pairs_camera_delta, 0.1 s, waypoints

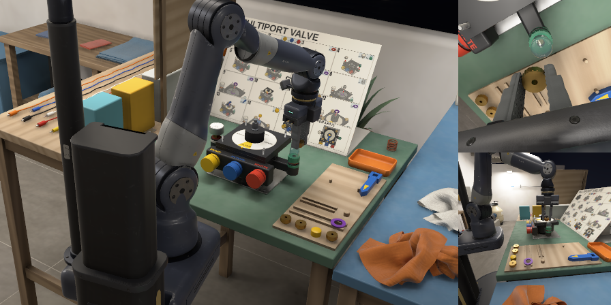R 189 -28 1578, -4 88 48, 67 -33 67, 26. Base. Camera 870, 4 -88 -48

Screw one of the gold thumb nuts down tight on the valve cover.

position x=-44 y=-15 z=-7 rotation rx=+1.1 ry=-27.8 rz=-15.1 grip=-6 | base forward=+0 left=+0 turn_left=+0.0
